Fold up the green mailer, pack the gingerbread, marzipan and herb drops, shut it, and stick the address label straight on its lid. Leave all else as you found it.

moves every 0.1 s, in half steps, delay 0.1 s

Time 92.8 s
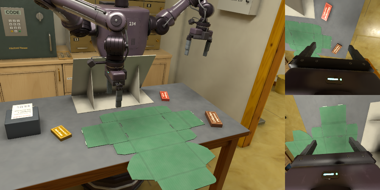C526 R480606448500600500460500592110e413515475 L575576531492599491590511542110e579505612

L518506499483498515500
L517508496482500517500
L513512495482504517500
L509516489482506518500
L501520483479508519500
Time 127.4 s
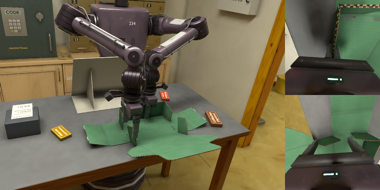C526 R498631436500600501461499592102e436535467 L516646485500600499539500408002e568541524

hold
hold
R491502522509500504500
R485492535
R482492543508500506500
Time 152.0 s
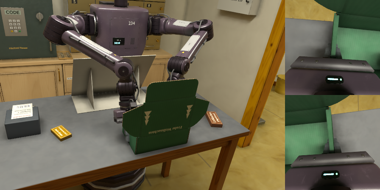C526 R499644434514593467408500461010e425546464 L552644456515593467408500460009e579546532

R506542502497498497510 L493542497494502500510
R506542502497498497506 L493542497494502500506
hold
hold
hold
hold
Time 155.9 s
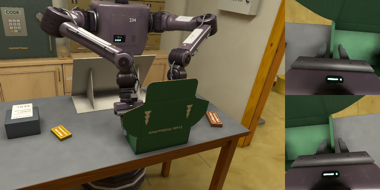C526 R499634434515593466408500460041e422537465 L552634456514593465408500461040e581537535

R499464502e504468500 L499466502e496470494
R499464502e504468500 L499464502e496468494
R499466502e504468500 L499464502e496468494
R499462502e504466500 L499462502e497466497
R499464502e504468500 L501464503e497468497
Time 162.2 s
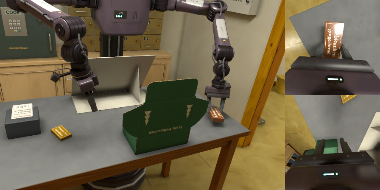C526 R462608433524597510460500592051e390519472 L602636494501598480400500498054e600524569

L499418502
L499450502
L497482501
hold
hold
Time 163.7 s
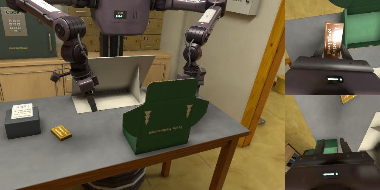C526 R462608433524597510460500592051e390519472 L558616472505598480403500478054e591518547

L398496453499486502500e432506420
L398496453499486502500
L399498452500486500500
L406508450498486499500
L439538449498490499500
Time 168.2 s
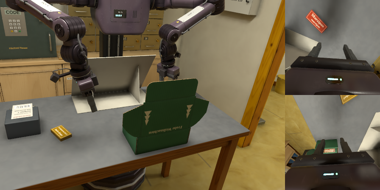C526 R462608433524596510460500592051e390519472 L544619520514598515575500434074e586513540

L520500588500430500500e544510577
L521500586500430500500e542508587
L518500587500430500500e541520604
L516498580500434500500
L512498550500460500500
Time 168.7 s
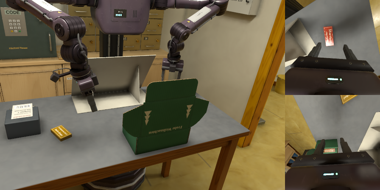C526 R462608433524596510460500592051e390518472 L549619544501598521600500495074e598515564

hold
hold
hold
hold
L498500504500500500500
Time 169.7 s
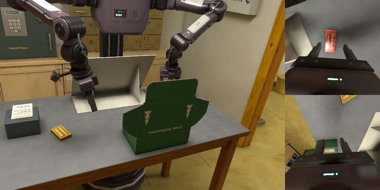C526 R462608433524597510461500592051e390518472 L546635546499598521600500506074e598523565

L493556501
L498526504
L501508503
hold
hold
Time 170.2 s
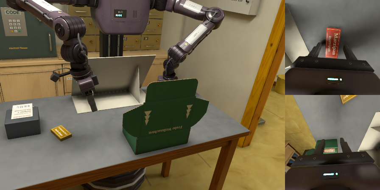C526 R462608434524597510461501592051e390519472 L545646545499598521600500506074e596533561

L499498502500500500462
hold
L499500502
hold
hold
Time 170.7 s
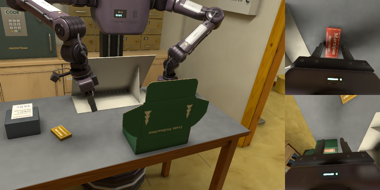C526 R462608433524596510460500592051e390519472 L545646545499598521600500506053e596533561

hold
hold
hold
L499488502
L499470502500500500490
L505448504
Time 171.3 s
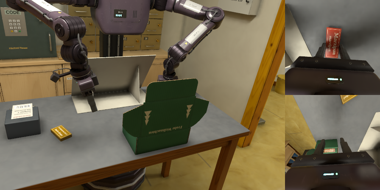C526 R462608433524596510460500592051e390519472 L545644545499598521600500506044e596532562

L516428509
L521418511e518452540
L523414512e515448541
L517434511
L506470507
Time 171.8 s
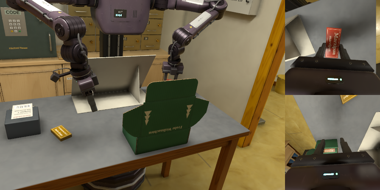C526 R462608434524596510460500592051e390519472 L549624547499598520600500506044e600521572

L501494503
hold
hold
hold
hold
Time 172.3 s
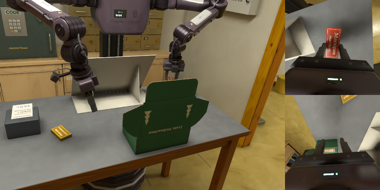C526 R462608433524597510460500592051e390519472 L550622547499598521600500506044e601520574

L497500501
hold
L498500499
hold
hold
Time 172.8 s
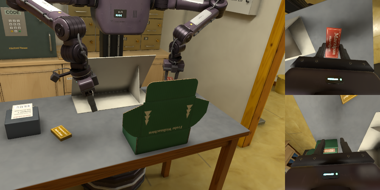C526 R462608433524597510460500592051e390519472 L549622547499598521600500506044e600520573

L496480479500524500500
L494462452500548500500
L491470433500562500500e474464411
L490488429500568500500e463464402
L491496427500570500500e462476415
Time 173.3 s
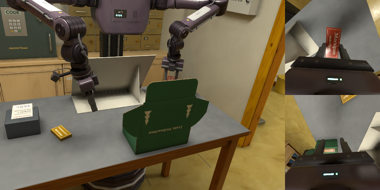C526 R462608433524597510460500592051e390519472 L548617536506598520595500469044e598516561

L490496429500570500500
L490496429498570499500
L491496427497570501500
L491498427499572502500
L489498426500572500500e463484454
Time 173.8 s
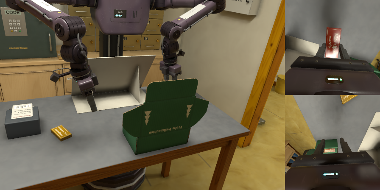C526 R462608433524596510460500592051e390519472 L546616515517598512555501416044e588511542

L489496426498570499500e461482458
L490496424498570499500e466484467
L489496426500570500500e472494473
L489496428500570500500e480498481
L489498428497572501500e476496479
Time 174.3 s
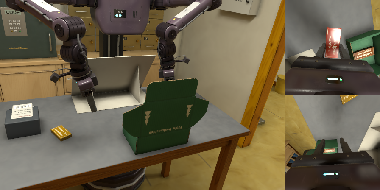C526 R462608433524596510460500592051e390519472 L543616494521598499490501400044e578508532

L489498428497572501500
L488496426500570500500
L488496426500570500500
L486498425499572502500
L489506426497570501500e479512483
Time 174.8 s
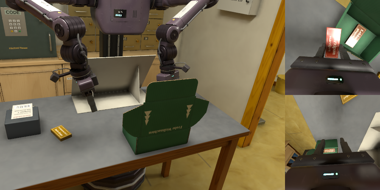C526 R462608433524596510460500592051e390518472 L539616472515598486430501429044e572505527

L498536428497556501500e482544482
L505570435500538500500e478580476
L509598458500520500500e475596483
L507608483
L503586499
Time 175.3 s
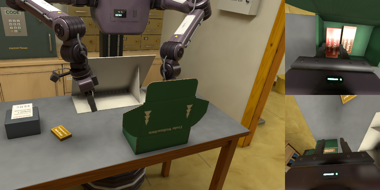C526 R462608433524596510461500592051e390518472 L540633455508598482408500460044e566519522

L500552504e487554501
L501530507
L503520508500500500510
L500510504500500500508
L500504504
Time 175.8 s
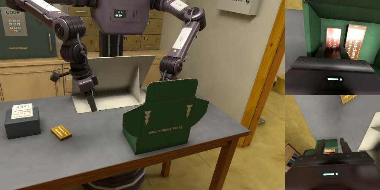C526 R462608433524596510461501592051e390519472 L540645455508598481408500460044e563531521

hold
hold
hold
hold
hold
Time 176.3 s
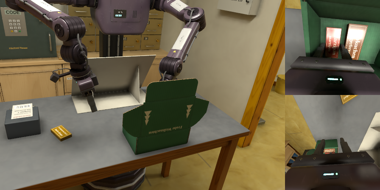C526 R462608433524596510460500592051e390519472 L540645455508598482408500460052e562532521

hold
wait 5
R484504508492474503528 L501448503
R464510513485446505500 L503398503500498500497
R456512517481438503500 L510382508499492502500
R456512517481438503500 L517392518501482507500
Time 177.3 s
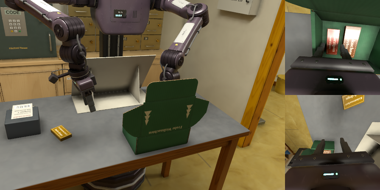C526 R458609434521597509443504582058e388518473 L540635455509598481408500460052e566525522

R459512515481436503500 L535424530505462513500
R460512514481436503500 L552458541508444518500
R462512513481438503500 L559478546509438521500
R462512514482438506500e479490515 L560480544509436521500e542500539
R460512514482438506500 L555482544509436519500
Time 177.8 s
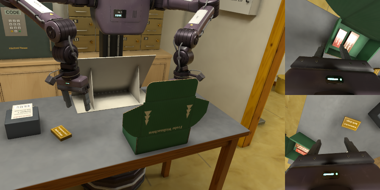C526 R446613438515599503407513533079e381517478 L550617463502599487431492428049e580518533

R458512513481438503500 L555480544509436519500
R457514515481438503500 L555482544509438521500
R460512514481436503500 L556480543509438521500
R462510513481436503500 L556482543509436521500
R462512514483438504500 L557482541509436521500
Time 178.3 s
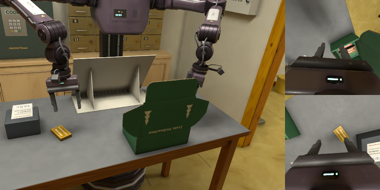C526 R435617441512599493404510472079e372517485 L565612475488599493487491401049e591519548

R462512514483438504500 L557482541509438519500
R464510513483442504500 L554482537508442518500
R477506508488464502500 L531488524504464510500
hold
R500500500500498500500 L500498500500500500500
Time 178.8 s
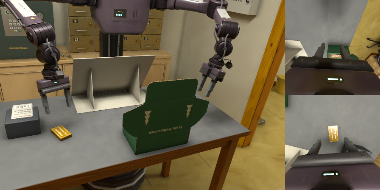C526 R426620443515598486430500428079e363518495 L579607484476597490540500408049e598521563

R500500500 L500500500
R499506502
R498540504
R496580505
R497600503
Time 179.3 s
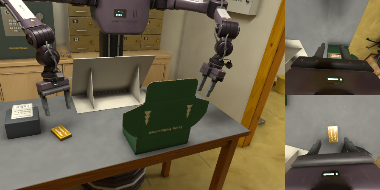C526 R425624443515598486431500428079e364519494 L579607484476597490540500408049e598521563

R499598502
R501572503
R501540503
R500516504
hold
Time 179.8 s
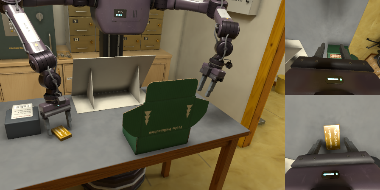C526 R425646443515598486431500428079e372525486 L579608484476597490539500408049e598521563

R499498502
R500498500500500500463
hold
hold
hold
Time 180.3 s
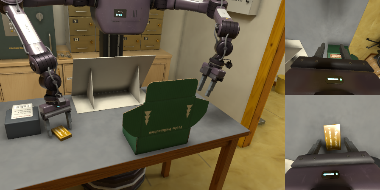C526 R425646443515598486431500428079e372525486 L579607484476597490540500408049e598521563

hold
hold
hold
hold
R499496502
R499480502498500499490
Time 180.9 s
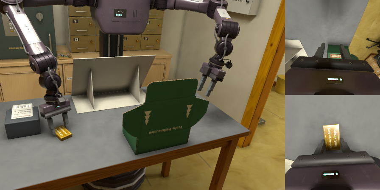C526 R425646443515598486431500428049e372525486 L579607484476597490540500408049e598521563

R499458502
R500434504500500500500
R500420504
R499414502
R499420502
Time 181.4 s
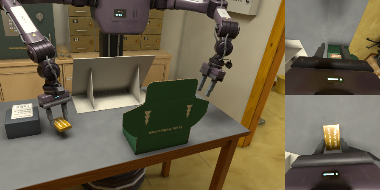C526 R425633443515598485431500428049e366521491 L579607484476597490539500408049e598521563

R501452503
R502484501
hold
hold
B501500500
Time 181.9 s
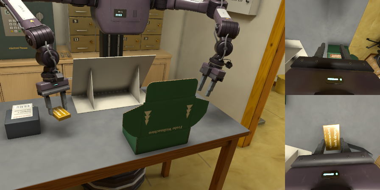C526 R425622443515598486431500428049e363519495 L579607484476597490540500408049e598521562

B507499500
B518496500
R501500498 B528494500
B533494500
B532494500
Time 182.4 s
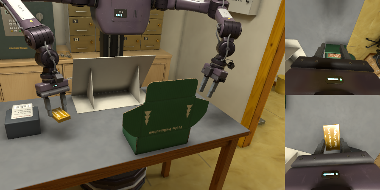C526 R426622437515598485431500428049e365519488 L580607478476597490540500408049e599521555

B524495500
B512498500
hold
hold
hold
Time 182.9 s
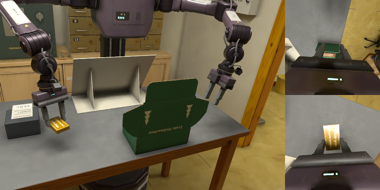C526 R429623425515598486431500428049e367519478 L583607466477597490540501408049e602520546

hold
hold
hold
hold
hold
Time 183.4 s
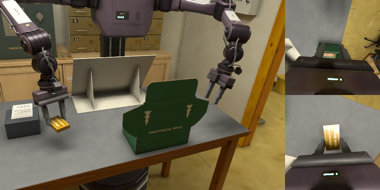C526 R429623426515598486431500428049e368519478 L583608466476597491539501408049e602521545

hold
R538478513500506500500
R576462521500512500500
R601470527499514502500
R613486531500516500500
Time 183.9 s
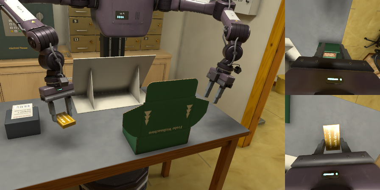C526 R437618429515598485428500431049e370519475 L583607467477597490539500408049e602521545

R617494536500516500500e582502423
R615496537500516500500e594500424
R615494537500516500500
R614494534500518500500
R615496535501518498500
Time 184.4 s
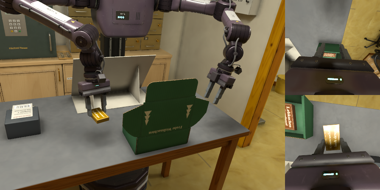C526 R468617437511598483418500443049e392519456 L583607467476597490540500408049e602521546

R614496532501516498500
R614498532500516500500
R610506528498516499500
R590536507498514499500e605526498
R562570487500508500500e579536507
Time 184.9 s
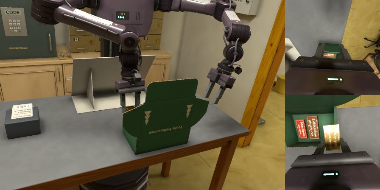C526 R500617445509598481410500457049e426524447 L583607467476597490540500408049e602521546

R532596481e551550512
R508606486499500497500e529554514
R496586494
R494554498
R494530500
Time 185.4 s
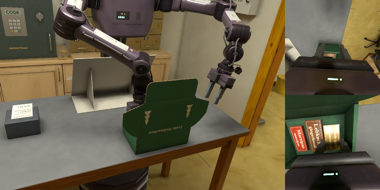C526 R510640443508598481408500460049e439536450 L583608467476597490539500408049e602521546

R494524500500502500510
R494526500500502504507
hold
hold
hold
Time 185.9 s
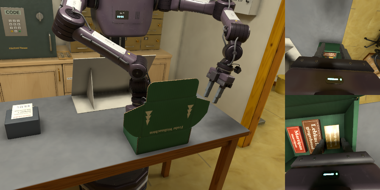C526 R510642442510598481408502461058e438537451 L583607467476597490539500408049e602521545

R493526501498500506500
hold
hold
hold
hold
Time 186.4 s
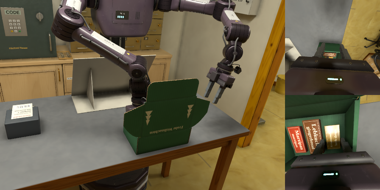C526 R510642442511598482408503460055e438537451 L583607467476597490540500408049e602521545

hold
R493474501 L490490504492528494495
R493430501 L479480509482556486500
R496432498 L473472513479566483500
R490464504498502504493 L470472516479566483500
R488444504502510501500 L470474514481566483500
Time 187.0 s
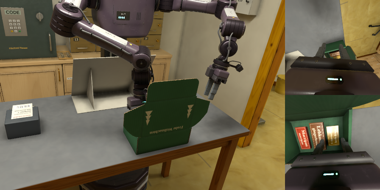C526 R510632442508598481408500461056e437533449 L579603468482597486500486401044e603518549

R485408500505522498500 L472474510481566483500
R474412500513542495500e471458492 L472476510480566485500e502480516
R465434501520558493495e466458493 L474476511480566485500e505484515
R461448501521564491500e462468497 L473476508480566485500e502488516
R462452502521566491500e460464498 L474476506478566485500e503494519
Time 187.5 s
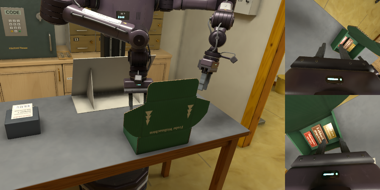C526 R504613443507599489400507496044e430523447 L572597471485596478439474425044e604514555

R462454504523566492500e456468501 L478478502480566485500e502496512
R464454503521566491500e453468504 L484480498481566488500e500494506
R465454501521566491500e451458508 L490484487480568490500
R464454503523564492500e449470509 L498488478480568490500e498500495
R467452501523564492500e443490513 L509492469482568492500e499492482
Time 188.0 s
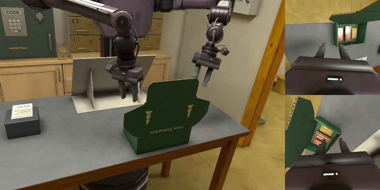C526 R494600443513599503419509558044e416513448 L568592469480594471405474483044e605513559

R470452499522564489500 L512494462482568492500e496488472
R480452485527558481500 L513498462482568492500
R496446468530546469500 L513494462482568492500
R518446445532526455500 L515494463483568493500
R539446427531508441500 L516496461483570493500
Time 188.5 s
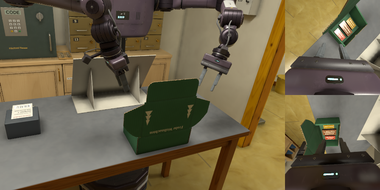C526 R491586438537592516459500591044e398513453 L572591459468590472414484548044e604511553

R546448420527500435500 L516498461482570492500
R549450423524500436500 L513506462482566492500
R566470451519500449500 L497532464485554494500
R582496484515500465500 L483556469489540495500
R572512508508500482500 L479554483494522498500
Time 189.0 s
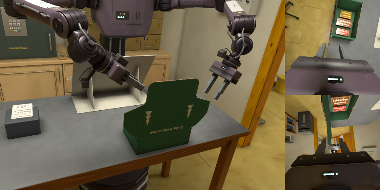C526 R506575420577555533460500592044e398522454 L574595448459589481455498589044e598509537

R549514518 L483536493498508499500
R525508517 L490516502
hold
hold
hold
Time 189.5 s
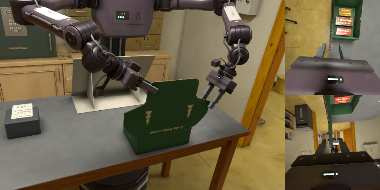C526 R515578422579550534460500592044e404527452 L571602446458589482461500592044e595512531

hold
L499500502
L499500502
L497500503
hold
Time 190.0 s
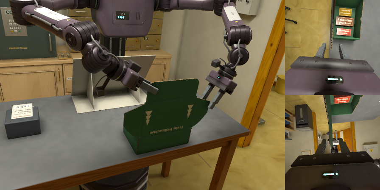C526 R515578421579550534460500592044e404527452 L571602446458589482461500592044e595512531

hold
hold
R501498503500500500493 L502498501500500500493
R501498503498500499500
R500498506489500495500
R495500513476500490493
